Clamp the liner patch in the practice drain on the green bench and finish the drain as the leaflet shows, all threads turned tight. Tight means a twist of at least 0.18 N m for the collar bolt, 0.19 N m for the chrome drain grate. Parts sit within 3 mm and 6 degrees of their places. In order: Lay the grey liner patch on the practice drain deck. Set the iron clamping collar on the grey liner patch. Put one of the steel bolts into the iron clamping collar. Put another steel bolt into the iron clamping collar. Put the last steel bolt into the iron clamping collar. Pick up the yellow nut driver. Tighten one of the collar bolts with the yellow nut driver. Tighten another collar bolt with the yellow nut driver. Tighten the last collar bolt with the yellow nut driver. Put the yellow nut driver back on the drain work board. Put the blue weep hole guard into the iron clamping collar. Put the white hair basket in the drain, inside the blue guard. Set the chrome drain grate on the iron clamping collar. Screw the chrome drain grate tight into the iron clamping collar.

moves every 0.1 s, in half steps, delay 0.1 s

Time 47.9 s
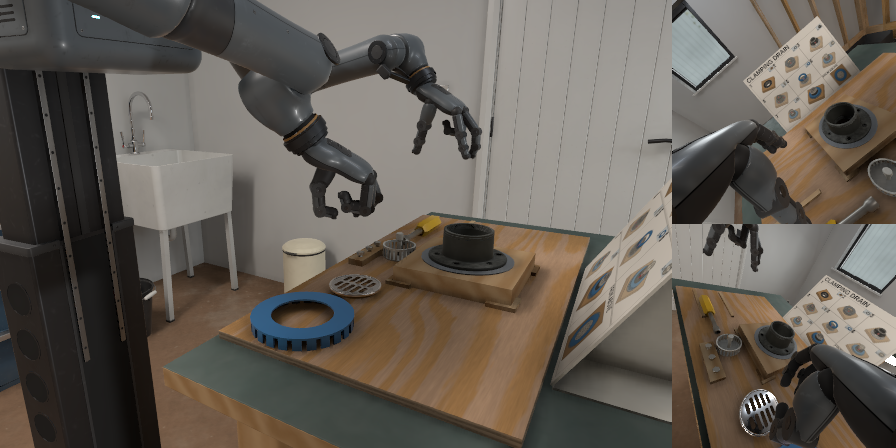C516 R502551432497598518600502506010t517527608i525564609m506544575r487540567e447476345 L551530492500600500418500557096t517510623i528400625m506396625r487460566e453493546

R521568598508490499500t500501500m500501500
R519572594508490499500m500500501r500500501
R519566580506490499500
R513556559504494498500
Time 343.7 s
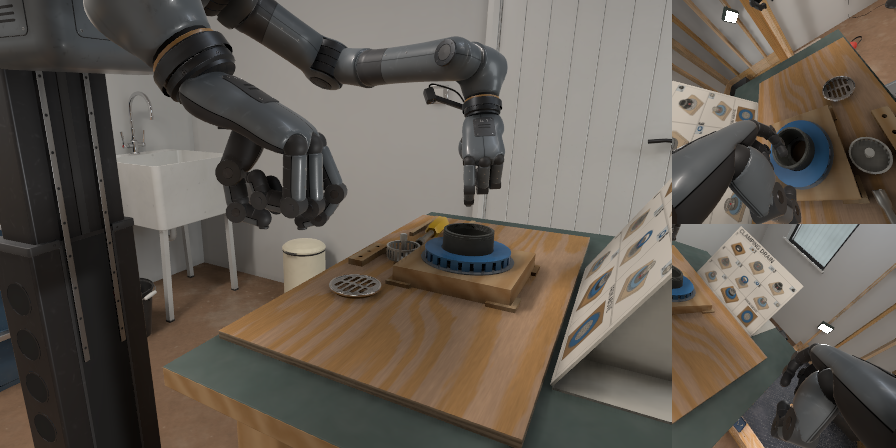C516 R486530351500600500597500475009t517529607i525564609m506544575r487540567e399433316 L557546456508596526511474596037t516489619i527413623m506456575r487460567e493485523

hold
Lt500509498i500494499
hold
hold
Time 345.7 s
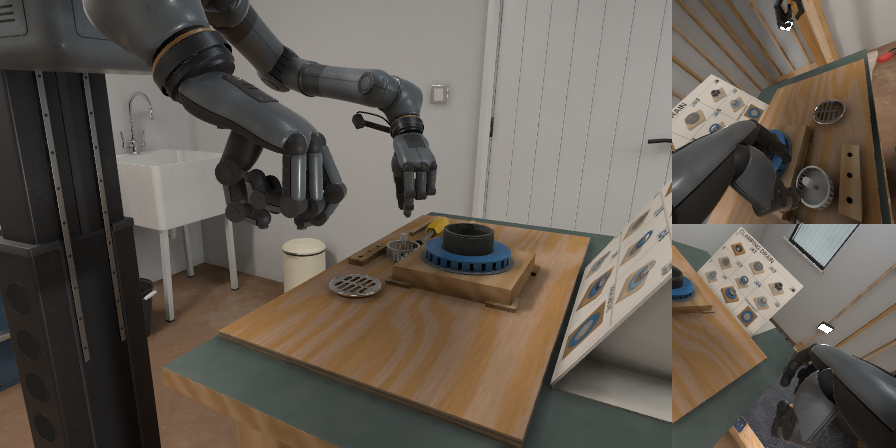C516 R486530351500600500597500475009t517529607i525564609m506544575r487540567e399433316 L530555468500600500477500597018t517480623i525434625m506456574r487460566e462486547

L498508502t500493499i500504499m500500499
Lt499500501i500492502m500500501r500500501
Li500495501
hold
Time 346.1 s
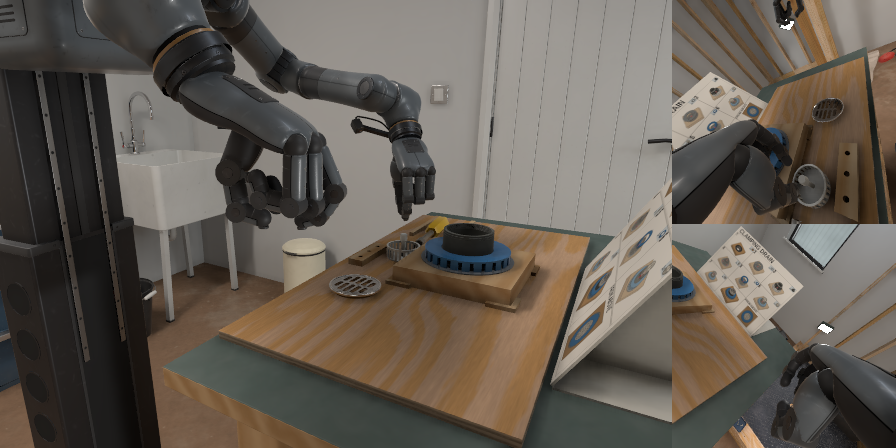C516 R486530351500600500597500475009t517529607i525564609m506544575r487540567e399433316 L530556468500600501477499597015t517476624i525432625m506456575r487460567e462487547

hold
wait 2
L500530496498500500500
L501560494
L500562496
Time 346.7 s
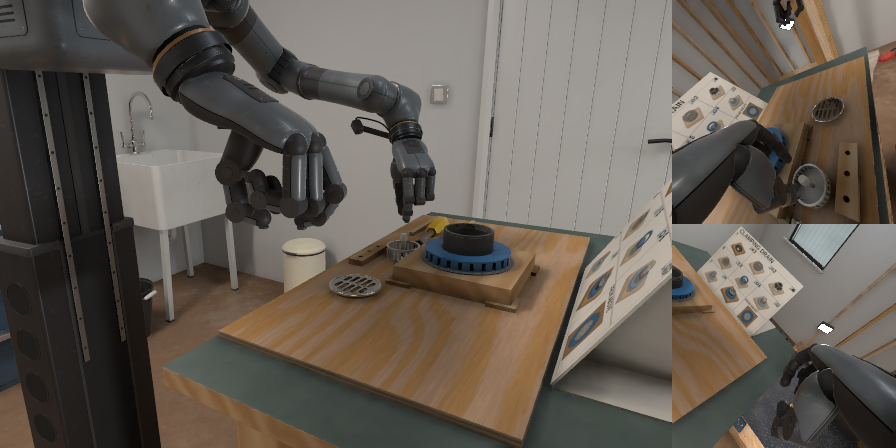C516 R486530351500600500597500475009t517529607i525564609m506544575r487540567e399433316 L530560467500600500477500597016t517476624i526431625m506456575r487460567e462490545

L502542498
L500524500
hold
hold
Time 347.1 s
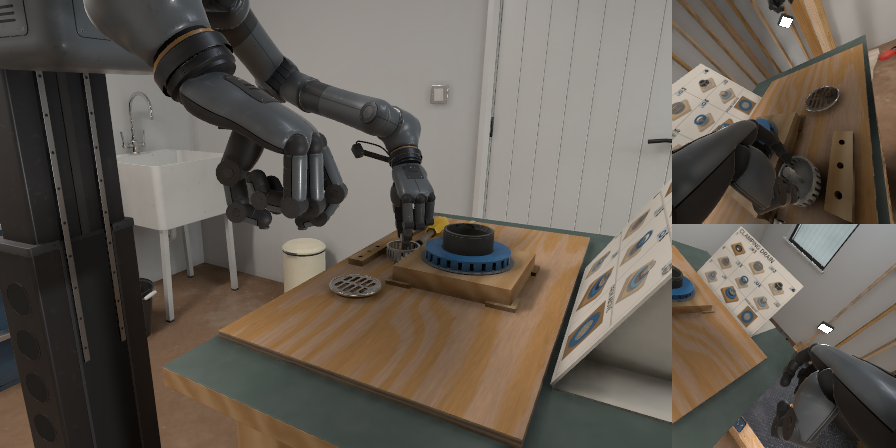C516 R486530351500600500597500475009t517529607i525564609m506544575r487540567e399433316 L530568467500600500477500597016t517476624i526431625m506456575r487460567e462492543

hold
Lt500496500i499504500
Lt500493500i499506500
Li499506500
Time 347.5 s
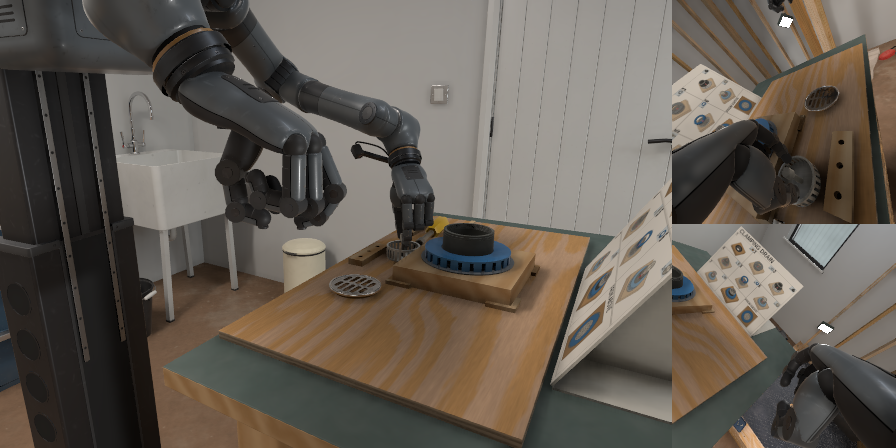C516 R486530351500600500597500475009t517529607i525564609m506544575r487540567e399433316 L530568467500600500477500597013t517475624i525433625m506456575r487460567e462492544

Lt500494500i499506500
Lt500495500i499506500
Lt500495500i499506500
Lt500495500i499507500
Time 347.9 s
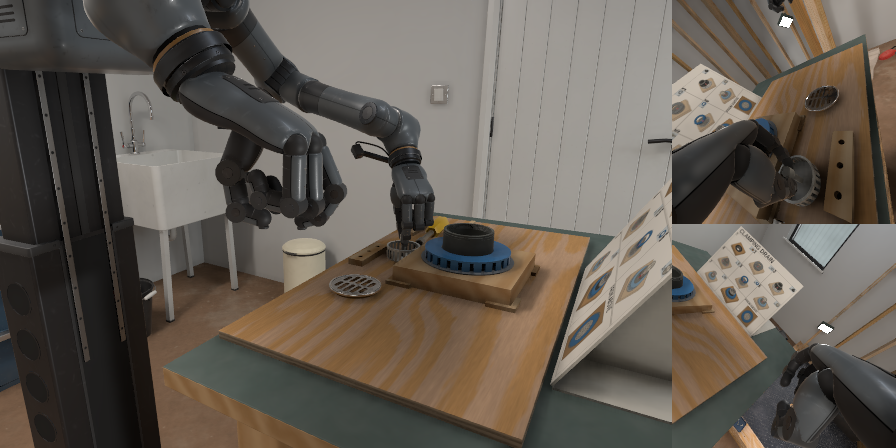C516 R486530351500600500597500475009t517529607i525564609m506544575r487540567e399433316 L530568467500600500477500597003t517468624i525439625m506456575r487460567e462492544

Lt501497499i500504499
Lt501493498i499507497m500500498r500500499
L500502500t501489496i499510495m500500497r500500497
Li499511495
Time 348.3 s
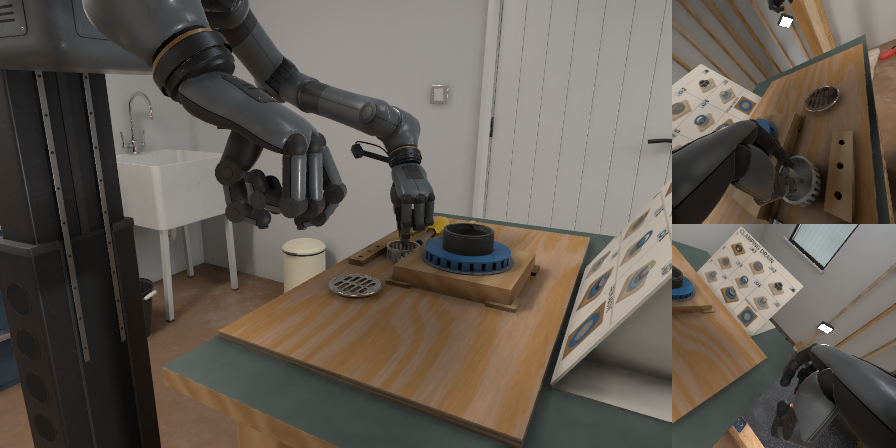C516 R486530351500600500597500475009t517529607i525564609m506544575r487540567e399433316 L530568467500600500477500597001t516467624i524442626m506456575r487460566e462492544

Lt502488497i499512496m500500497r500500497
Lm500500497r500500497
Lm500500497r500500497
hold
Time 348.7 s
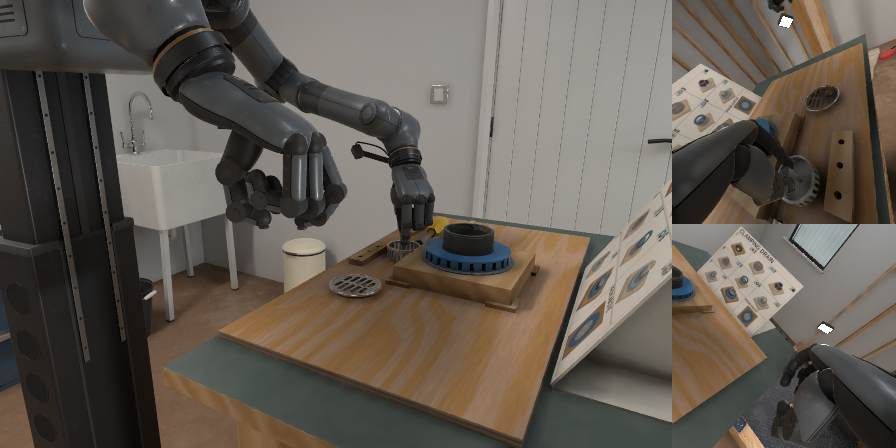C516 R486530351500600500597500475009t517529607i525564609m506544575r487540567e399433316 L530568467500600500477500597000t515466624i524442625m506456570r487460562e462492544

Lt504489496m500500497r500500497
hold
L500498500
L500486500m500500497r500499498
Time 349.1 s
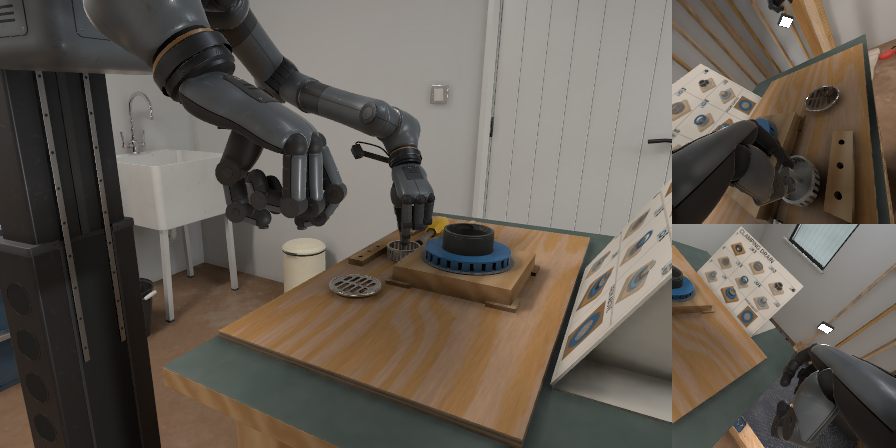C516 R486530351500600500597500475009t517529607i525564609m506544575r487540567e399433316 L530568467500600500477500597000t516466623i524442625m506456567r487460559e462492544

L500470500
L500444498
L502420496m500499498r500499499
L511402489
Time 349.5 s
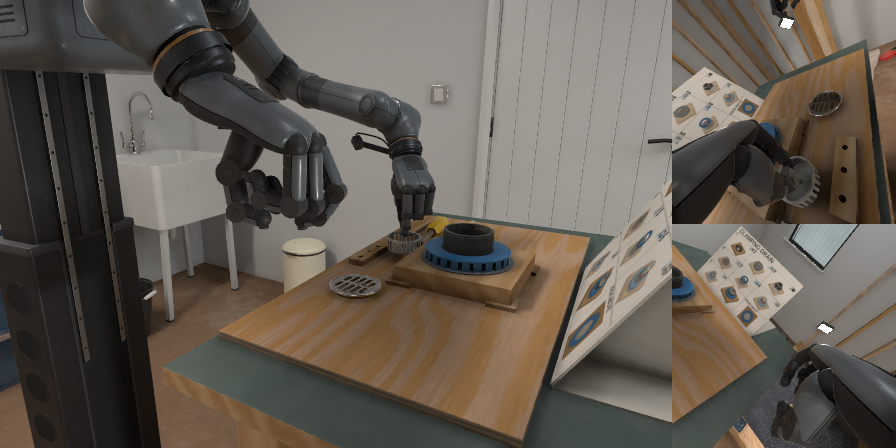C516 R486530351500600500597500475009t517529607i525564609m506544575r487540567e399433316 L530562467500600500477500597000t516466623i524442625m506456564r487459557e462490545

L522400476
L547424452
L567456430
L576484421
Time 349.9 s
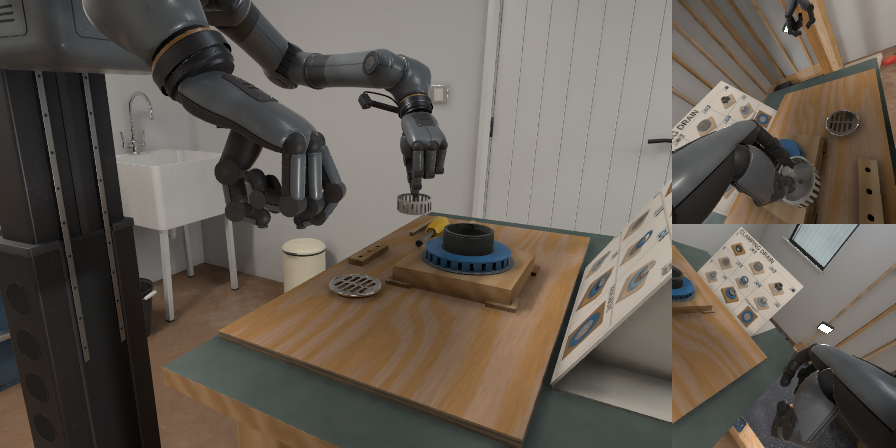C516 R486530351500600500597500475009t517529607i525564609m506544575r487540567e399433316 L537541459500600500477500597001t516466623i524442625m506455563r487458557e473486542

L575498423
L560506437
L540510456500500498500
L518510480
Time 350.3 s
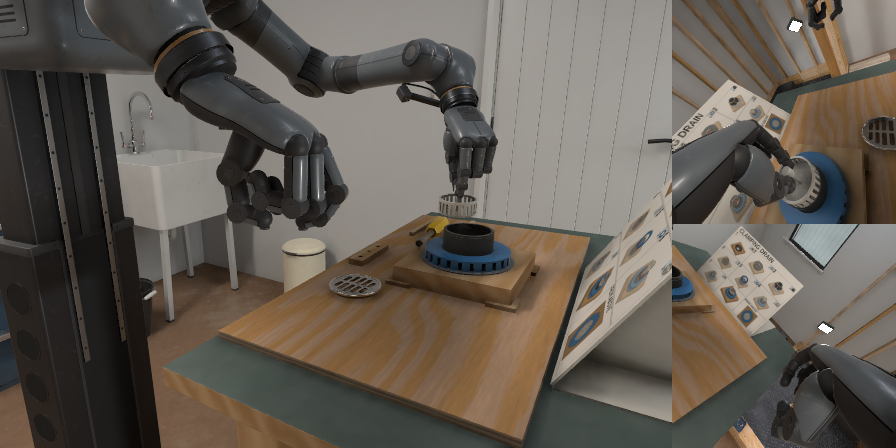C516 R486530350500600500597500475009t517529607i525564609m506544575r487540567e399433316 L552542444499600500477500597001t516466623i524442625m506455563r487458557e485490527

L505504494
hold
hold
hold
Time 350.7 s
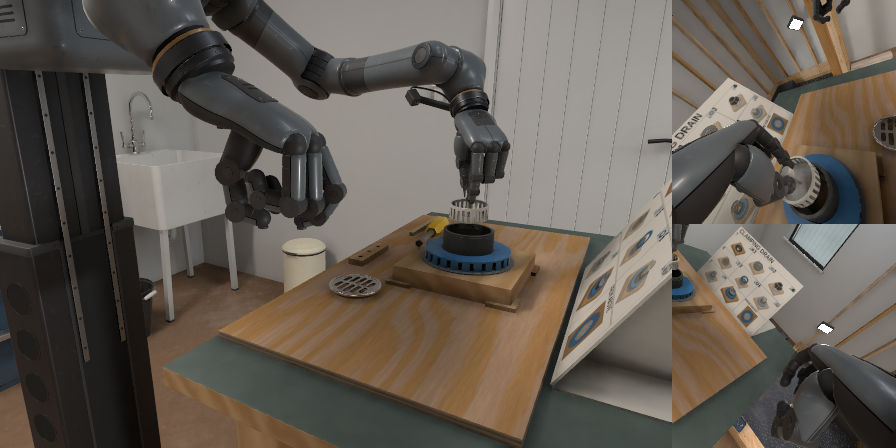C516 R486530351500600500597500475009t517529607i525564609m506544575r487540567e399433316 L553542443500600500477500597001t516466623i524442625m506455563r487458557e486490526

hold
hold
hold
L502514502496500500500
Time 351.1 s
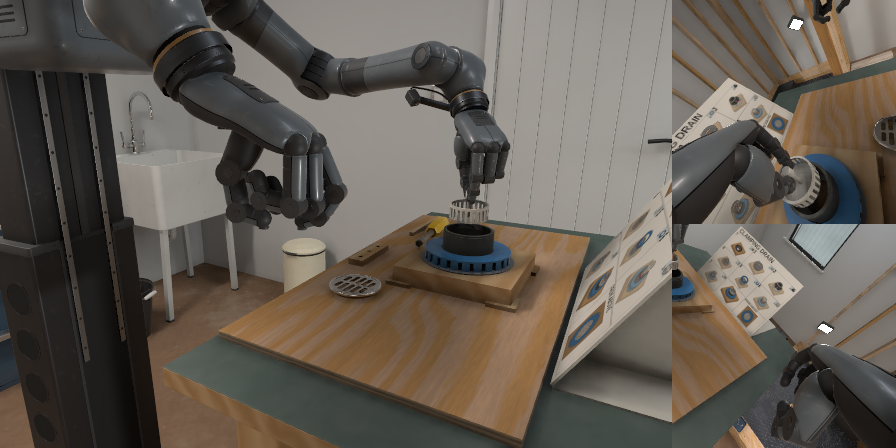C516 R486530351500600500597500475009t517529607i525564609m506544575r487540567e399433316 L554542443500600500477500597001t516466623i524442625m506455563r487458557e486490526

L504530502494500499500
L502542502
L502548500
L502550500
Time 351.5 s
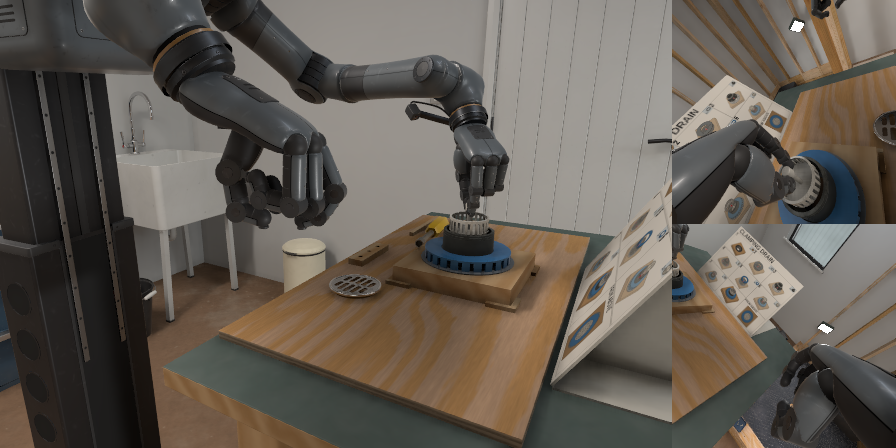C516 R486530351500600500597500475009t517529607i525564609m506544575r487540567e399433316 L554551443501600497477503597001t516466623i524442625m506455563r487458557e484493525

L500550498
L500542500
L500532500
L500522500
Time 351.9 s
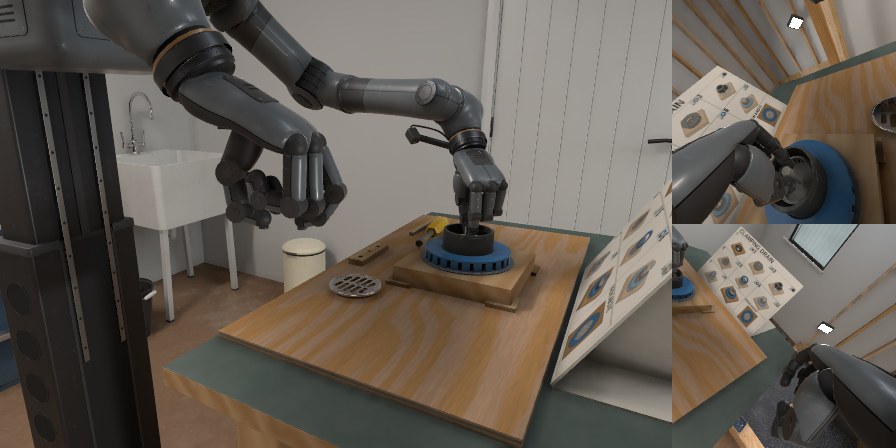C516 R486530351500600500597500475009t517529607i525564609m506544575r487540567e399433316 L554560443501600497477503597001t516466623i524442625m506455563r487458557e484496522

L498518500t504489497i499512495r500499500
hold
hold
hold
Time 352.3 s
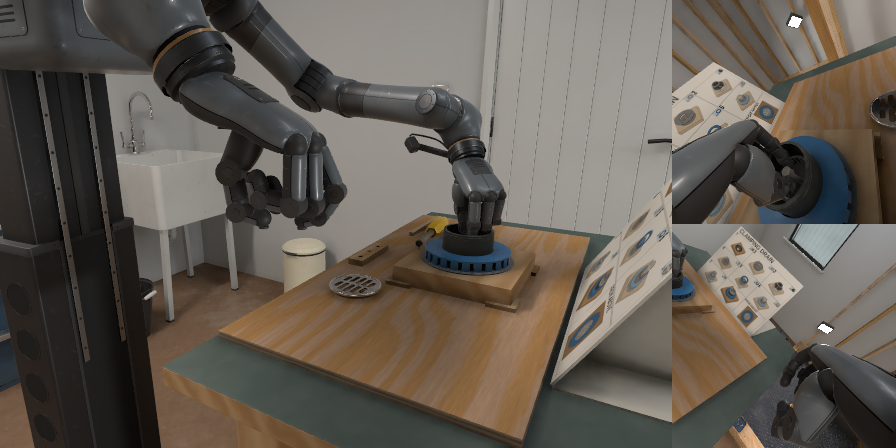C516 R486530351500600500597500475009t517529607i525564609m506544575r487540567e399433316 L554562443501600498477503597001t516466623i524443625m506455563r486457557e483497522

Lt502494499i500506498
Lt499500500i500500501
L500498500t500501500i500499500
Lt500501500i500499500
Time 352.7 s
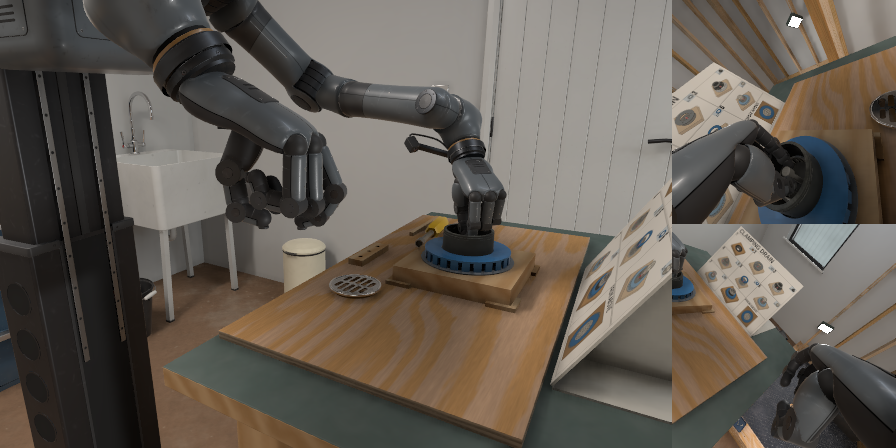C516 R486530351500600500597500475009t517529607i525564609m506544575r487540567e399433316 L554562443501600498477503597002t516467624i525441626m506455563r486457557e483497522

Lt500502500i500498499
L500498500t500503500i500497500
L500488500t501505500i501494500m500501504r500502504
L500472502t501503500i501496500m500502507r500502506
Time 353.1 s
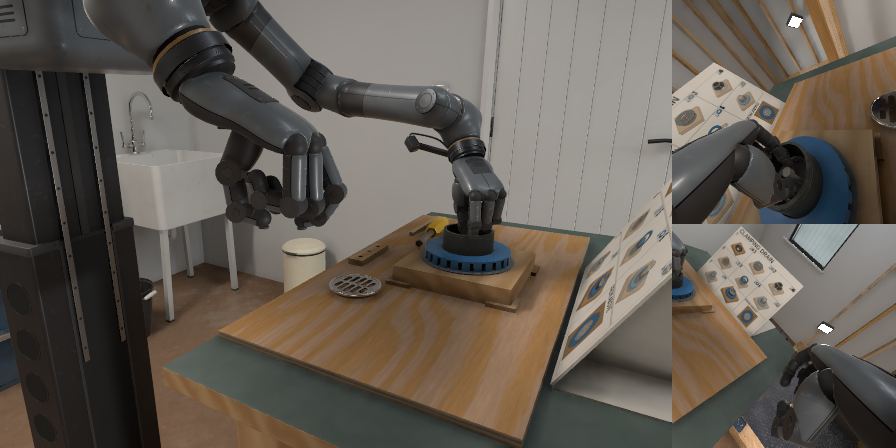C516 R486530351500600500597500475009t517529607i525564609m506544575r487540567e399433316 L554561443501600498477503597007t516471624i525438625m506455564r486457557e483496522

L500450502m500501509r500502507
L498436502r500501505
L498438500m500499505r500501504
L498450500
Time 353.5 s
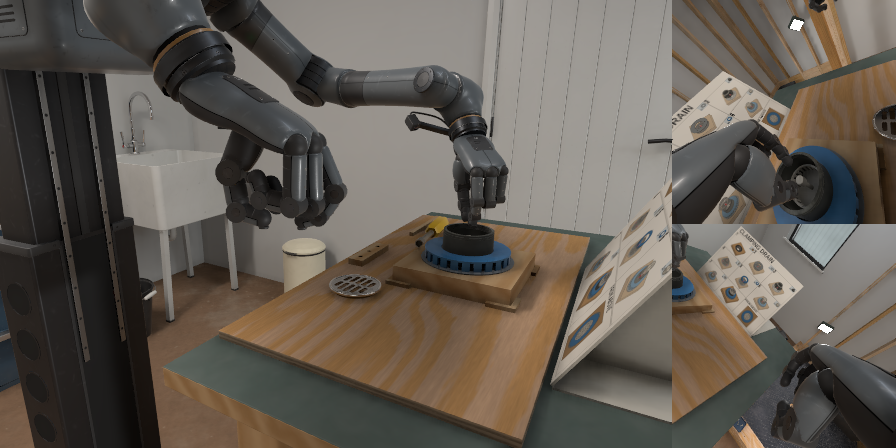C516 R486530351500600500597500475009t517529607i525564609m506544575r487540567e399433316 L554551443501600497477503597009t517472624i525435625m506457572r487460564e484494525

L500472500
Lm500500501r500500501
hold
hold
hold
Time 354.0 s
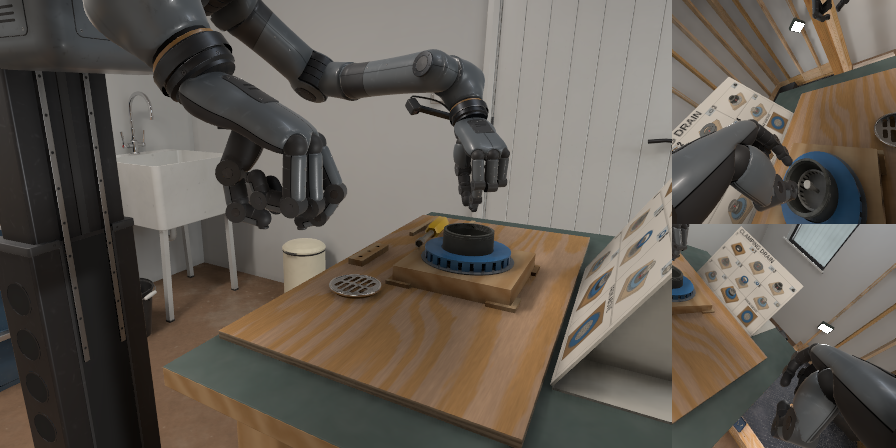C516 R486530351500600500597500475009t517529607i525564609m506544575r487540567e399433316 L554546443501600497477503597010t517472624i525435625m506456575r487460567e485492526

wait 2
Lt500501500i500498500m500500501
Lt500509501i501488502m500499511
Lt500524502i503473502m500489532
Lt500531500i503468500m500460546
Lt500531496i503472496m500440536
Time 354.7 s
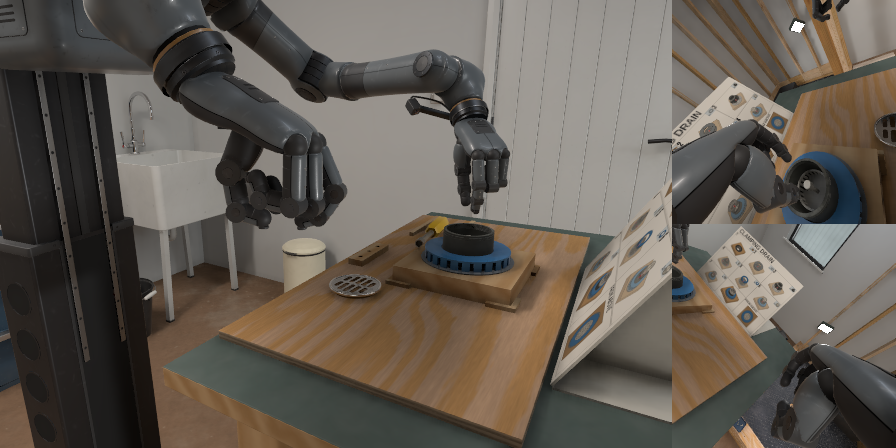C516 R486530351500600500597500475009t517529607i525564609m506544575r487540567e399433316 L554546443501600497477503597036t517487626i527416628m506452597r487460567e485492526

Lt500520496i502483496m500455517
Lm500475501
Lm500489499
hold
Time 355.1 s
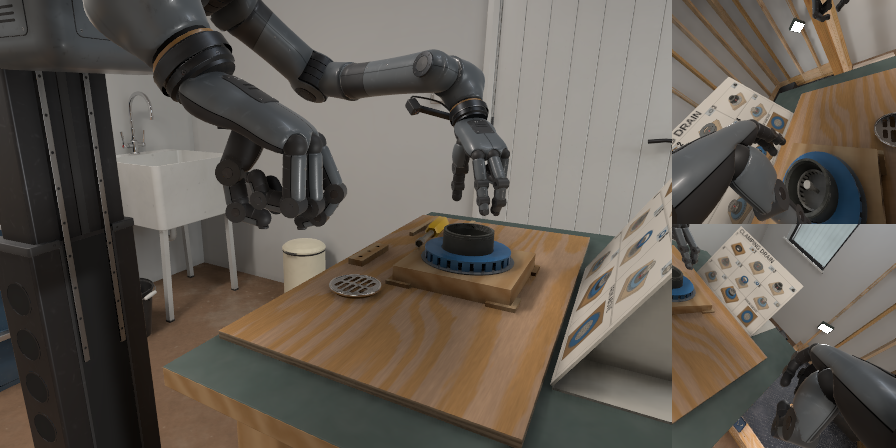C516 R486530351500600500597500475009t517529607i525564609m506544575r487540567e399433316 L554546443501600497477503597096t516512622i529394623m506399624r487460567e485492526

L498500500t500499501i500502501m500500501
L471506491500492500500t500498501
L437514482500480500500t500490503i500505502m500507501r500500498
L402518475500470500500t500497501i500502501m500501500r500499500
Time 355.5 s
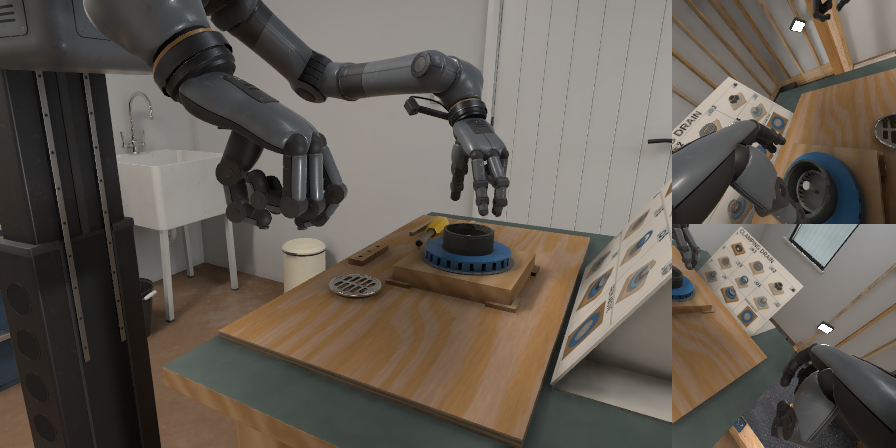C516 R486530351500600500597500475009t517529607i525564609m506544575r487540567e399433316 L550547442501600498473502596096t516512622i529395624m506397625r487460567e481494529

L382512469500464500500
L371506464500460500500r500500501
L371504462500458500500e401566489
L387524465500462500500e398566475
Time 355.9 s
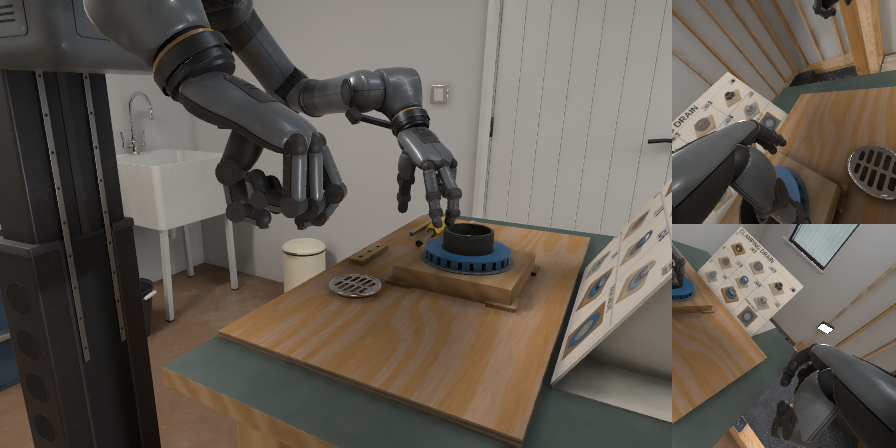C516 R486530351500600500597500475009t517529607i525564609m506544575r487540567e399434316 L524549435501600498449502586095t516509623i529397625m506397625r487459567e462505531

L402552469500466500500
L432568480500478498500
L463568489500488498500
L486548497
